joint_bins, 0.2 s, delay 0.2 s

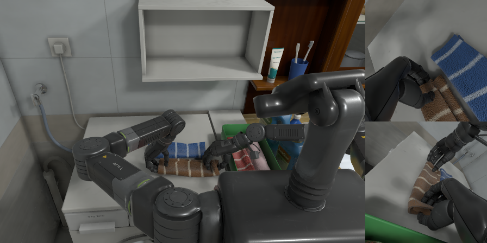R joints 85 24 -104 87 117 -30 -43, 467 58 20, 2 21 -98, 8 98 21, 24, tips 15 27 124, 21 66 126, 4 66 125, -12 64 121, -27 64 109. L joints 79 45 -86 96 66 -100 136, 485 265 21, -2 -29 -96, -7 -95 29, 18, tips 15 -28 124, 21 -61 126, 4 -61 125, -13 -61 122, -27 -63 109. Torso joints 294. Base. Camera -301 249 786, 81 -7 -58, -6 -100 3

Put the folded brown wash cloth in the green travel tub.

125 129 131 128 129 129 124 2 128 130 128 128 126 128 128 126 128 128 126 128 128 126 128 127 129 130 127 131 131 126 10 128 126 128 128 131 128 128 131 128 128 131 128 128 130 128 128 128 128 128
